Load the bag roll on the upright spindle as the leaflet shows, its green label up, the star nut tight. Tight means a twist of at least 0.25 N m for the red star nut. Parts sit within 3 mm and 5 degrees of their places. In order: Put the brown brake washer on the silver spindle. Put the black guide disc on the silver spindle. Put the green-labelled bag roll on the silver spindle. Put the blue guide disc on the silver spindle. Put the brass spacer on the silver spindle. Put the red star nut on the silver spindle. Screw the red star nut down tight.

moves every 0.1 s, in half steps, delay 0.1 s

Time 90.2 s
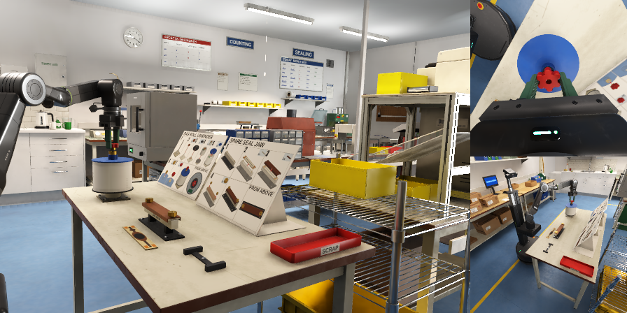C507 R377540608501600500539500592043e338489523

R501500496501604502500
R501500496501604502500
R500500494501604502500
R500500494501602502500
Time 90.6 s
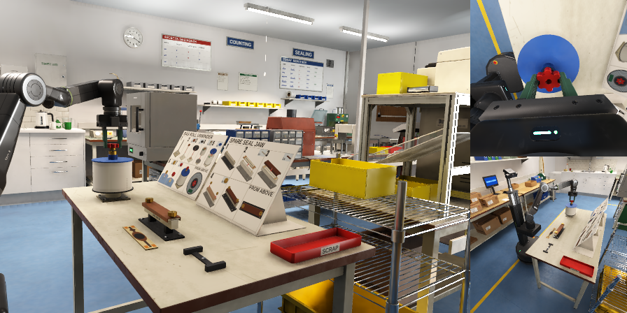C507 R377540608500600500592500538043e338489524

R500500494501602502500
R500500494500604500500
R500500494500604500500
R500500494501604502500
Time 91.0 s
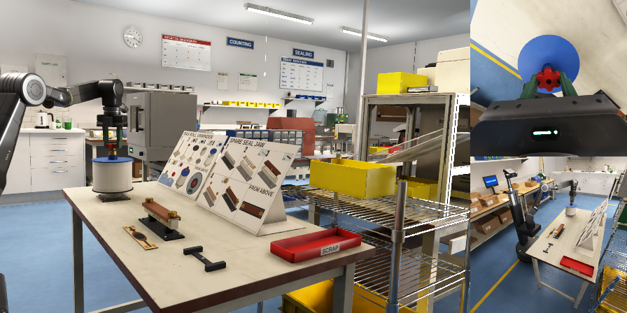C507 R378540608501600500593499462043e338489524

R500500494501604502500
R500500494503604501500
R500500494503602501500
R500500494501602502500
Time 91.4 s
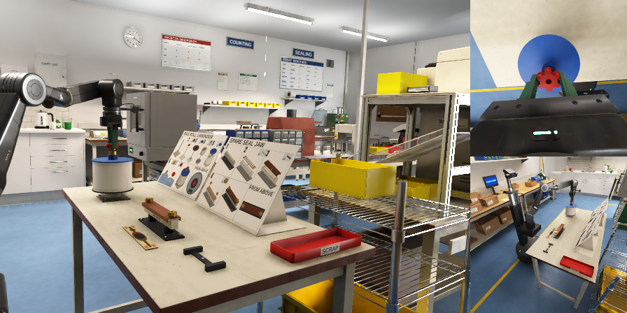C507 R378540608501600500540500408044e338489523

R498500494501604502500
R498500494501604502500
R498500494503604501500
R498500494503604501500
